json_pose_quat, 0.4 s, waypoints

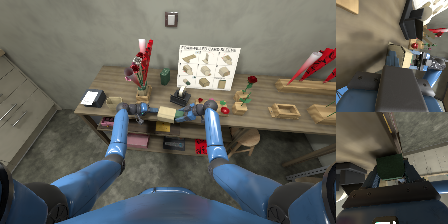R 589 -74 33, 20 71 -68, -96 27 0, 64. L 629 76 33, 32 -80 -51, -12 -56 82, 0. Base. Head 0 54. Camera 103 0 754, 58 0 -81, 0 -100 0
{"right": {"position": [0.589, -0.074, 0.033], "rotation": [0.319, -0.552, 0.731, 0.242], "gripper": 0.064}, "left": {"position": [0.629, 0.076, 0.033], "rotation": [0.467, 0.867, 0.022, 0.170], "gripper": 0.000}, "base": [0.000, 0.000, 0.000], "head": [0.000, 0.949]}

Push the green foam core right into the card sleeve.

{"right": {"position": [0.588, -0.075, 0.034], "gripper": 0.093}, "left": {"position": [0.628, 0.076, 0.034], "rotation": [0.468, 0.868, 0.021, 0.165]}, "base": [0.000, 0.001, 0.000], "head": [-0.002, 0.948]}
